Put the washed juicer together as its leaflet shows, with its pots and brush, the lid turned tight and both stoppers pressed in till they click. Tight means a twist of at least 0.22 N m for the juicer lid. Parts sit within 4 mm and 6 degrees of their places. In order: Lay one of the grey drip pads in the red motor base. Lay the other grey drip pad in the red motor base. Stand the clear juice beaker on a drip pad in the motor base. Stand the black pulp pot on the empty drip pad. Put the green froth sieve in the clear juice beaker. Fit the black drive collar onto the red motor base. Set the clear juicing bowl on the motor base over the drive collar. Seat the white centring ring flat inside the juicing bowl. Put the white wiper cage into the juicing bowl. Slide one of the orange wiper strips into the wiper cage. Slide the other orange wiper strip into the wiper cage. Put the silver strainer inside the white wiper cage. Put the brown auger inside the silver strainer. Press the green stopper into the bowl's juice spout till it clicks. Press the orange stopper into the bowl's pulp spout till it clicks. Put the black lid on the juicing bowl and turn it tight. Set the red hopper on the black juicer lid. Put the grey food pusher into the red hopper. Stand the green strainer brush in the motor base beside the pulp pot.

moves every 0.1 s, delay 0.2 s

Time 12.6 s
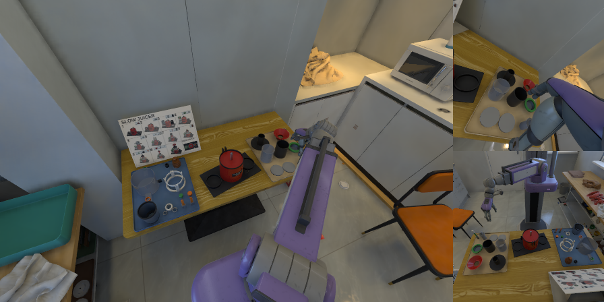C549 R585675410500600500497500600091t515494622i524600620m506601623r491531578l482532570e578623361 E480549

R488560509501506500500
R488560509500506500500
R489559509500506500500
R489558508500506500500
R490556508501506500500
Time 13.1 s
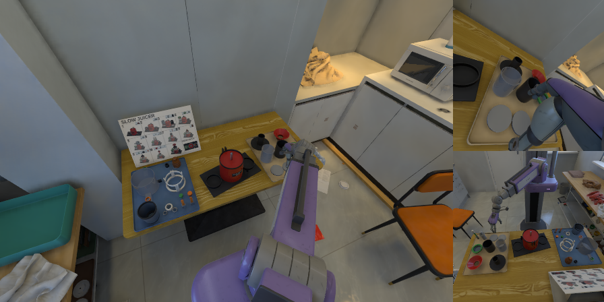C549 R579704415500600500507500600091t515494622i524600620m506601623r491531578l482532570e572647365 E480549

R491546506
R495533504500503499500
R497520502
R499511501
R500505499
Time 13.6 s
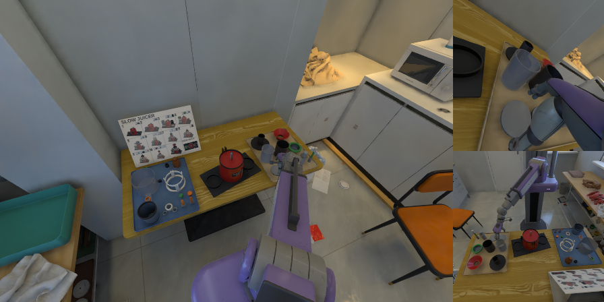C549 R576724418500600500513500599091t515494622i524600620m506601623r491531578l482532570e568664368 E480549

R500502499
hold
R500499500
hold
hold
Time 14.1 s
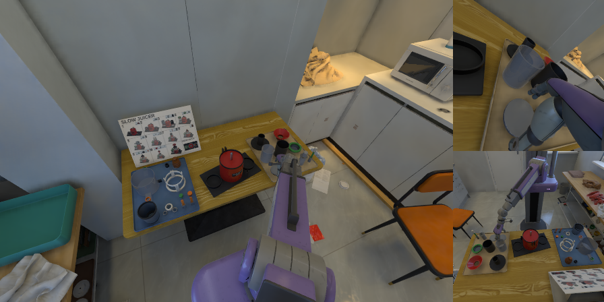C549 R576726418500600500513500599091t515494622i524600620m506601623r491531578l482532570e567666368 E480549

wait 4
R501499499
hold
hold
hold
R501507500
R502513501500500501500
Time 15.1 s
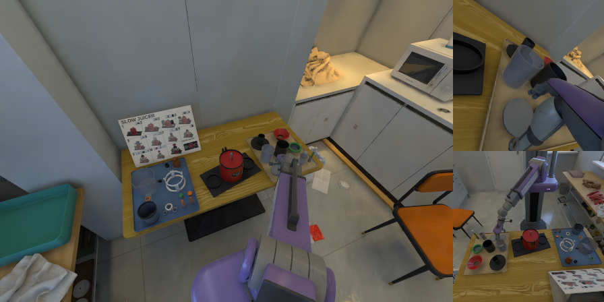C549 R576726418500600500513500599091t515494622i524600620m506601623r491531578l482532570e568665368 E480549

R502515501
R501510500
R500506499
hold
hold
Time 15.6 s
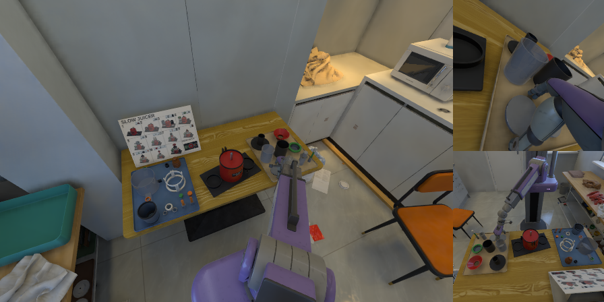C549 R577731418499600500513500599091t515494622i524600620m506601623r491531578l482532570e569670369 E480549

Rt500501500i500498501m500498500
Rt500504500i500496501m500495500
Ri500496501
Rt500504500i500496501m500495500
Rt500505500i500499500m500495500
Rt500505500i500499500m500495500
Rt500505500i500497501m500495500
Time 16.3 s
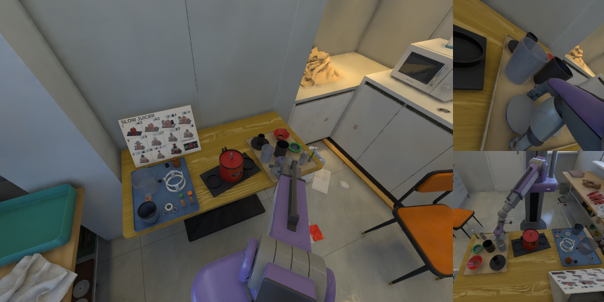C549 R577731418499600500513500599083t515497622i524595622m506596623r491531578l482532570e569670369 E480549

Rt500505500i500494501m500495500
Rt500505500i500491501m500495500
Rt500505500i500490501m500495500
Rt500500501i500497501m500495500
Rt500500501m500495500
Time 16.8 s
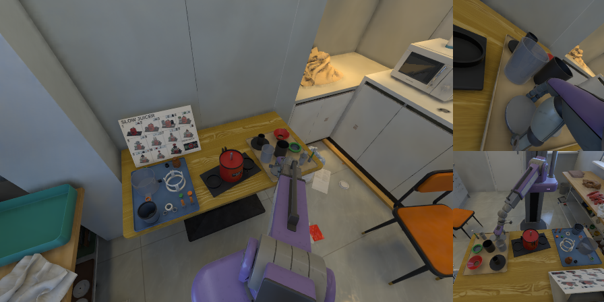C549 R577731418500600500513500599074t515500622i524589622m506590623r491531578l482532570e569670369 E480549

Rt500502500i500495500m500499500
Rt500508500i500493500m500498500r500500498l501500499
Rt501514500i499491500m500496500r500499496l501499497
Rt501515500m500495500l502499496
Rt501515500i499490501m500494500r500499496l502499496
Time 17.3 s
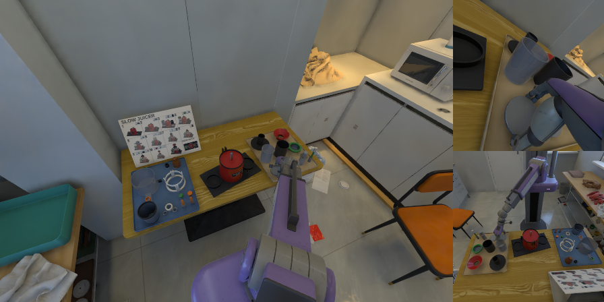C549 R577731418499600500513500599073t515500622i524588622m506588623r491531577l482531569e569670369 E480549

Rr500499496l502500496
Rr500499496l501499496
Rr500499496l501499496
Rr500499496l501500496
Rr500499496
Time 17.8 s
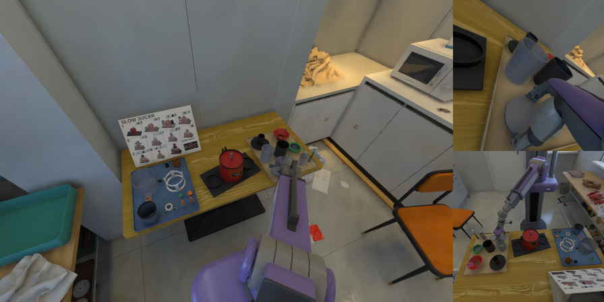C549 R581731415500600500514500599072t515501622i524588623m506588623r492529572l483530562e573670366 E480549

R496494499500503500500r500499496
R489482496500509499500r500499496l500500498
R483475494500513499500
R482477493500514499500
R483482494500514499500r500500497l500501499
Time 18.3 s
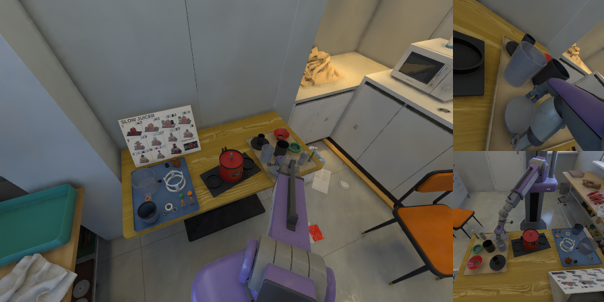C549 R573726416500600500523500597072t515501622i524588623m506588623r492528567l483530558e563665367 E480549

R483484494500514499500
R480484491499516499500
R474483487499521499500
R470484482499525499500r500501498
R468486479499527498500
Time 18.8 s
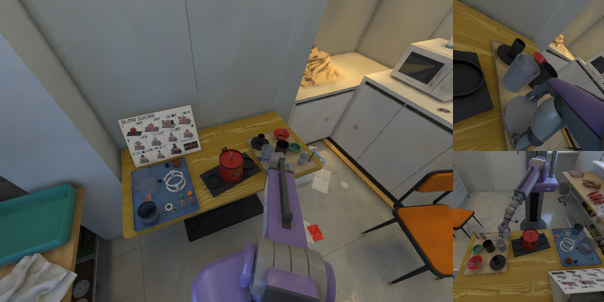C549 R564718412501600499548501588072t515501622i524588623m506588623r492528565l483531556e549658364 E480549

R468490476498527498500
R468492475498527499500
R468495474498527499500
R468496473497527499500
R467497473497527500500
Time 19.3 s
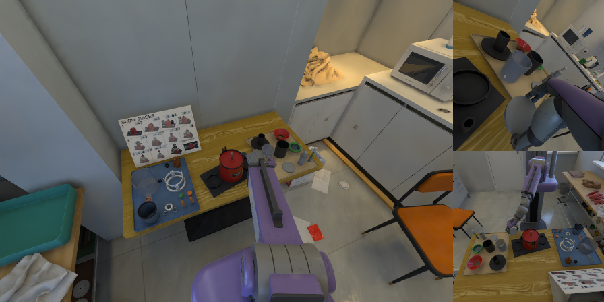C549 R553713399503600496581500558072t515501622i524588623m506588623r492529564l483531556e532653358 E480549

R465498473497527500500
R461498473497527500500
R457498473497527500500
R452498475497527501500
R448498477496526501500
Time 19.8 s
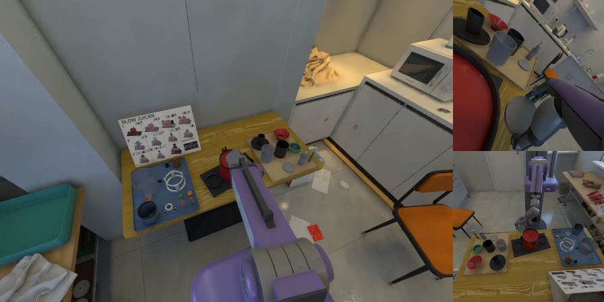C549 R535711386502600493599499517072t515501622i524588623m506588623r492529564l483531556e513653358 E480549

R444498480496523501500
R442497484497520501500
R440498490497518502500
R440500496497518502500
R444504507497520503500
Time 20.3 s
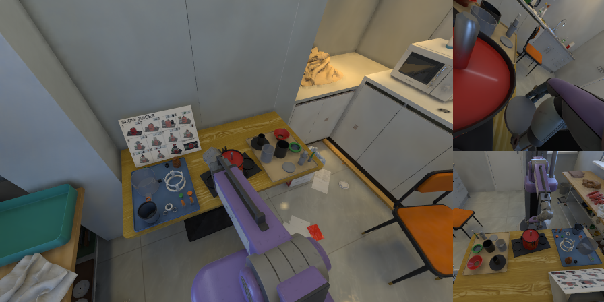C549 R509710377499600490598499480072t515501622i524588623m506588623r492529564l483531556e491652362 E480549

R450509521497523503500
R462514534497523503500
R475519543498522503500
R486520538498518503500
R493520525499511502500
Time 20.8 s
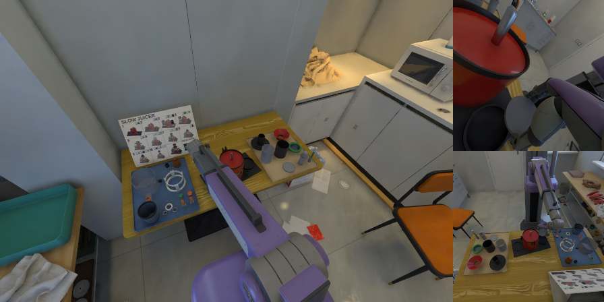C549 R488715388494599489585499447072t515501622i524588623m506588623r492529564l483531556e476657384 E480549

R498516511499505502500
R500511503
R501506500
hold
hold
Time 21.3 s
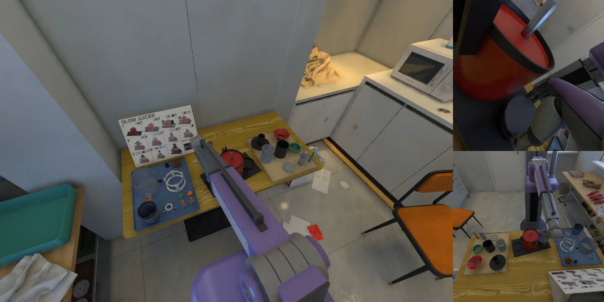C549 R486722394491599488579500439072t515501622i524588623m506588623r492529564l483531556e476664393 E480549

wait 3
R500502497
R500505495501500500500
R500507496
R501508498
hold
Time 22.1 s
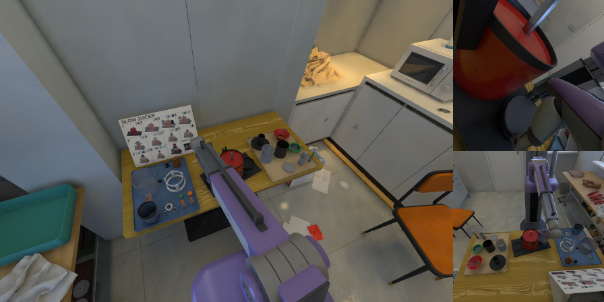C549 R486724393491599489579501439072t515501622i524588623m506588623r492529564l483531556e476665391 E480549

hold
hold
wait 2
Rt500507500i499495500m500497500
Rt501500500i500501500m501500500r500500501
Rt500499500m500501500r500501500
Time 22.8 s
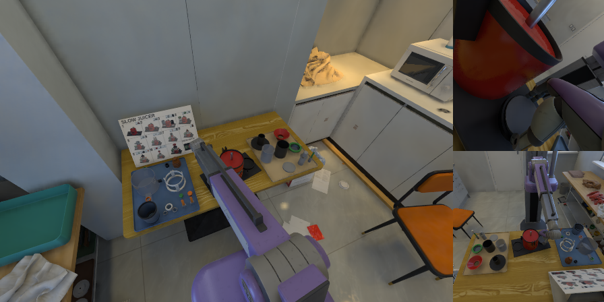C549 R486725393491599489579501439072t515501622i524588623m506588623r492529564l483531556e476667391 E480549

Rr500500499
Rt499499500i499500500m500501500r500500499
Rt500499500i500501500m500501500
Rt500495500i500505499m500505500r500500501
Rt500493500i500509498m500509500r499500503l500500502
